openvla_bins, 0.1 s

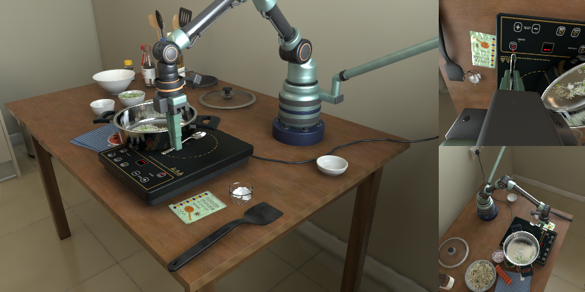R -110 -5 951, 5 88 47, -64 -33 69, 7. Camera 556, -3 -89 -45

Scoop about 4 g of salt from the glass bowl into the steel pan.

115 118 137 128 135 132 0
